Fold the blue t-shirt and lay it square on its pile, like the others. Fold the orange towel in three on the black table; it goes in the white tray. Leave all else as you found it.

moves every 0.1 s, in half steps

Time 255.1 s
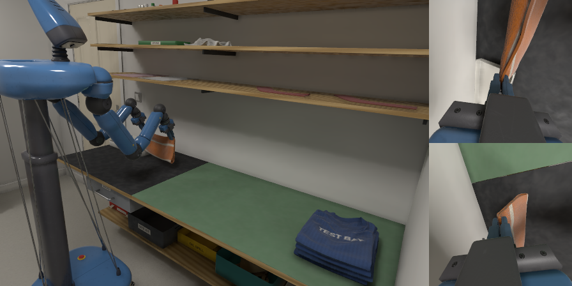C518 R433638695528589536446545429007e388636619 L376638739528589536446545429007e316637674

hold
hold
hold
hold
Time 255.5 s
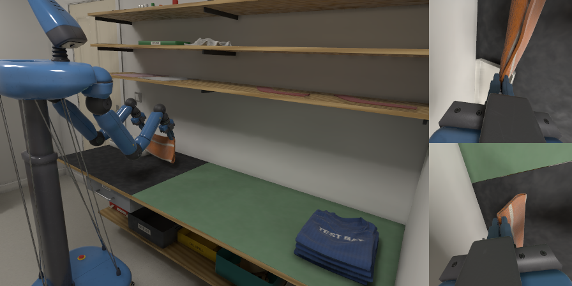C518 R433638695528589536446545429007e388636619 L376638739528589536446545429007e316637674

hold
hold
hold
B500503500
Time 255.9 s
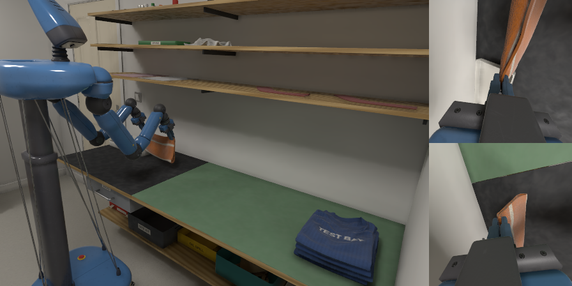C518 R433638695528589536446545429007e388636619 L376638739528589536446545429007e316637674

B501509500
B502518500
B503527501
B503536501
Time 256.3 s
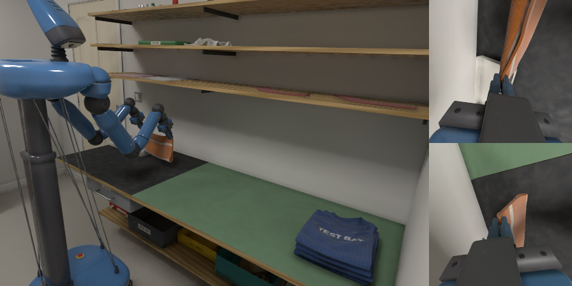C518 R429638698528589536445546430007e382636624 L373638742527589536446545429007e310637679

B504543501
B504550500
B505555500
L498498501 B505559501
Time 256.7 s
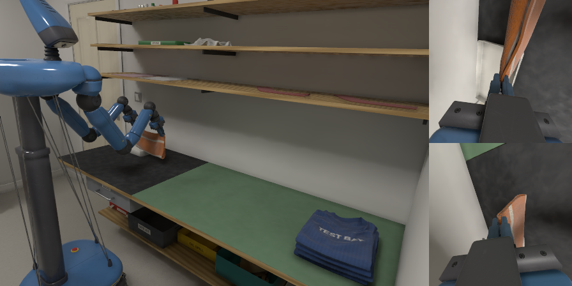C518 R411638715528589536446546429007e366636639 L355638758528589536446545429007e294637694

B505561501
B506563501
B506564501
B506564501
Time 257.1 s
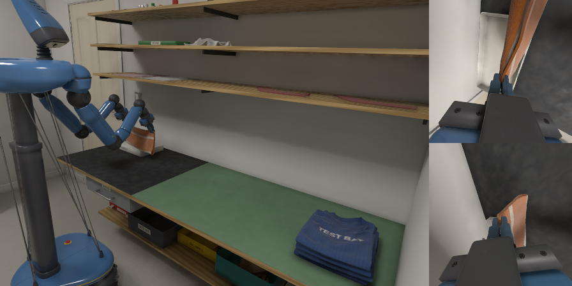C518 R392638732528589536446546429007e345636658 L336638775528589536446545429007e273637713

B505562501
B505559501
B505555501
B504549501
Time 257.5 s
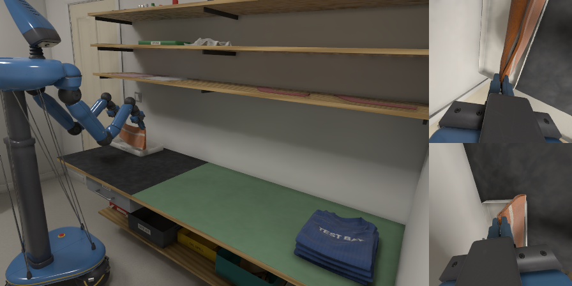C518 R369638753528589536446546429007e325636676 L312638797528589536446545429007e252637732

B504543501
B503536500
B503528500
B502519500
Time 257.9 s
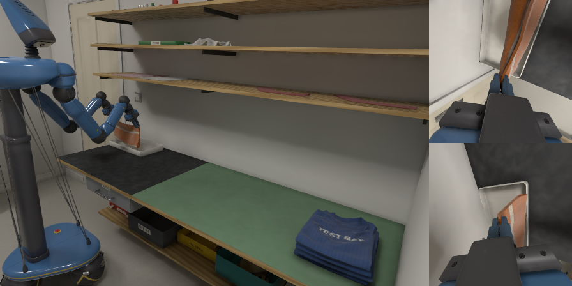C518 R356638765528589536446545429007e313636688 L299638808528589536446545429007e240637743

B501510500
hold
hold
hold
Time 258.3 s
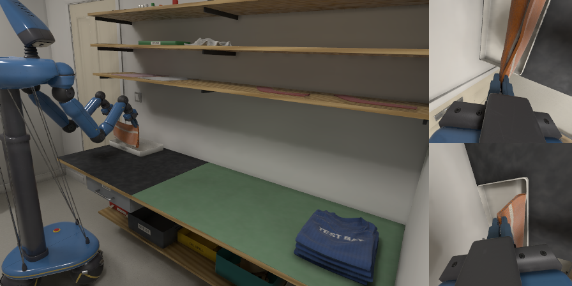C518 R355638766528589536446545429007e311636689 L298638809527589536446545429007e238637744

hold
hold
hold
hold
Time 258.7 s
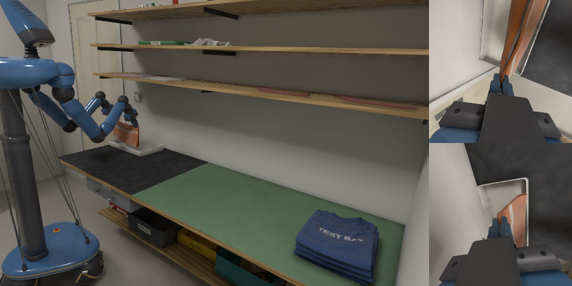C518 R355638766528589536446545429007e311636689 L298638809527589536446545429007e238637744

hold
hold
hold
hold
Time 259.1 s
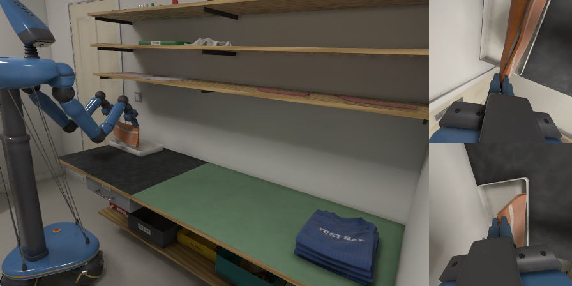C518 R355638766528589536446546429007e311636689 L298638809527589536446545429007e238637744

hold
hold
R506500504 L501500497
R513502510 L503502497
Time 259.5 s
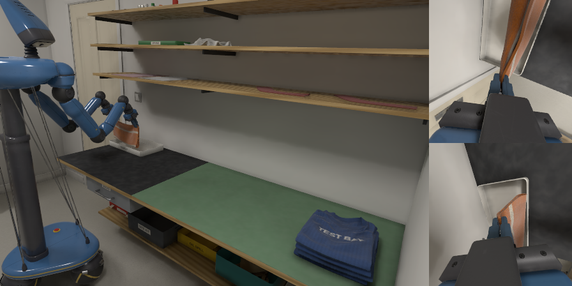C518 R355638766528589536446545429007e311636690 L298638809527589536446545429007e238637744

R516504513 L506504498500500500500
R517504514500502500500 L506504498498502501500
R514506513499502503500 L506506498
R514510512 L504510498
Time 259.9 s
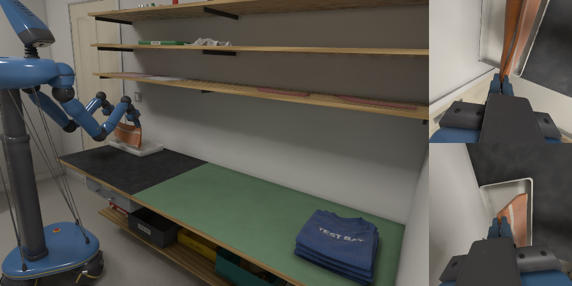C518 R359640770527590535445544429007e313634692 L299640809527590535446544429007e238636744

R510512509 L502512499501500502500
R507512506500500500500 L502514499499502503500
R503520503498500501500 L502520499
R502526504496500502500 L501526502498500501500
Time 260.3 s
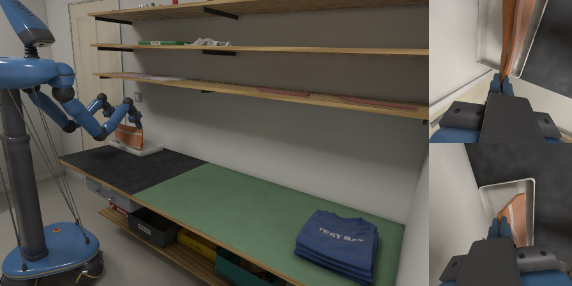C518 R361643771526590535445543429007e314634692 L300643809526590534444543429007e238637743

R502528504497500503500 L501528502496500502500
R501528502497500503500 L502528504496500502500
R503530501 L502528504
R503528503498500501500 L503528503499500503500
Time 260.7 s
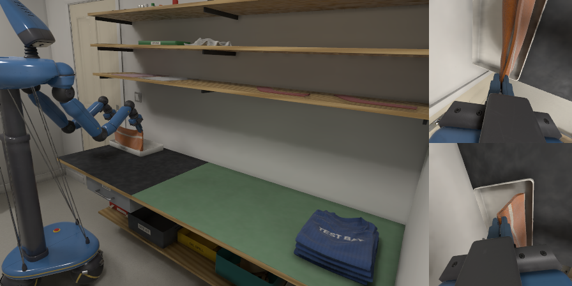C518 R361649772524592532444540428007e313634691 L300649809525591532444541428007e237638743

R503526503 L505526507
R504524505 L506524508
R505522507 L507522512
R506520508 L511520515
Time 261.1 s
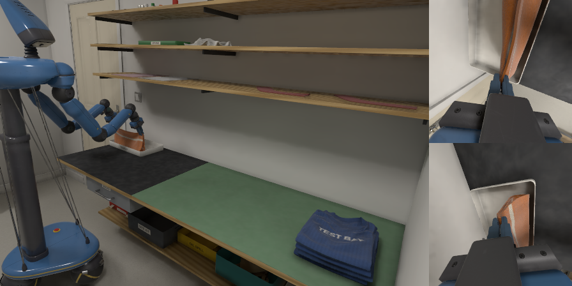C518 R362656773524592531444539427007e313635691 L302656812524592531443540428007e237638743

R509518511 L513518516500500500500
R510518513 L513518516
R510516513 L514516518
R509516511 L514516518
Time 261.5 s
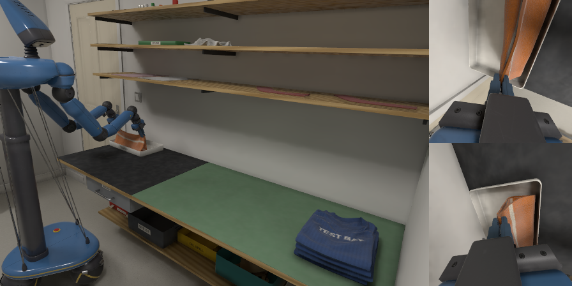C518 R364660776524592531444539427007e314634692 L304660815524592531443539427007e238636745

R509518511 L512518517
R509518511 L512518517
R512516512 L514516518
R512518512 L513518516
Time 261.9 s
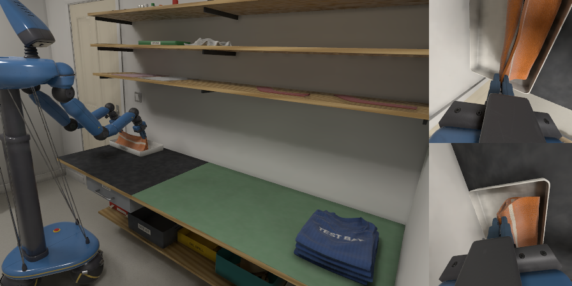C518 R367665779524592531444539427007e315632693 L308664819524592531443539428007e240634747

R510518513 L512518517
R510516513 L512516517
R509518511 L512516517
R509518511 L513518516
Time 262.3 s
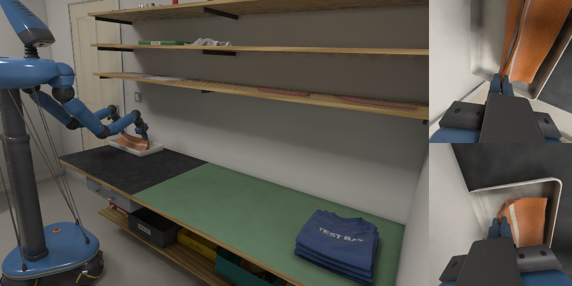C518 R369669782524592531444539427007e317631695 L311669823524592531443539427007e242632749

R510518513 L513518516
R512518512 L513518516
R512518512 L511520515
R510518513 L511518515501500497500
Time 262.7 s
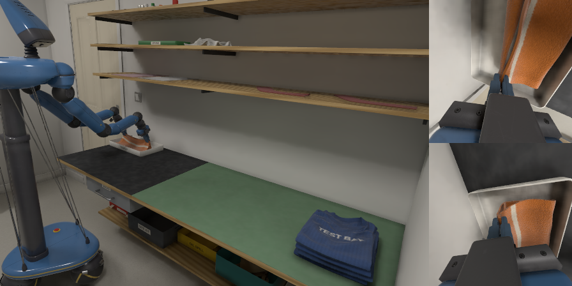C518 R372673785524592531444539427007e318628697 L314673827524592531443539428007e244629752

R507518512502500499500 L511520515
R509520511 L513518516502500499500
R510520513 L513518516
R510518513502500499500 L513520514
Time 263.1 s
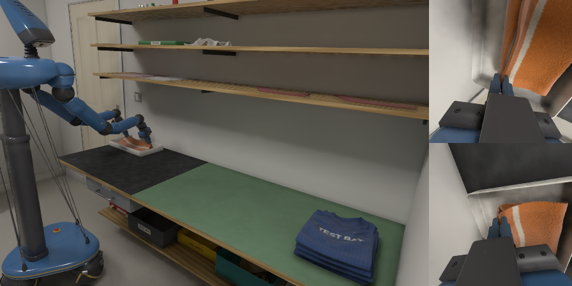C518 R374678788524592532444540428007e320625700 L317678831525592532444540428007e246626754

R509518511 L511518515
R509518511 L510516513
R507516512 L510514513
R506514508 L509516511
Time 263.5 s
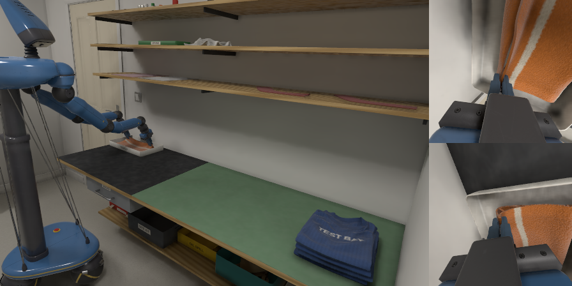C518 R376682790524591532444540428007e322622702 L319682834525592532444540428007e249621758

R506512508 L508514509
R508514508 L508512509
R508512508 L508512509
R505510507 L506510508
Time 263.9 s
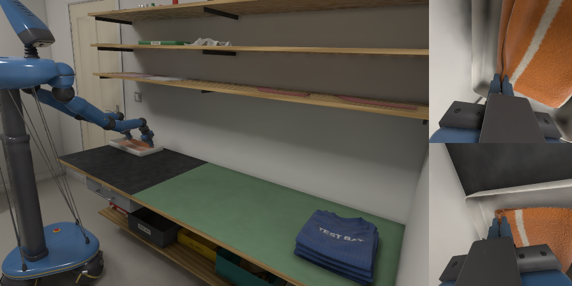C518 R377685792525591532444541428007e324618705 L321685836525592532444540428007e252616761

L502506504
hold
R500500500
hold
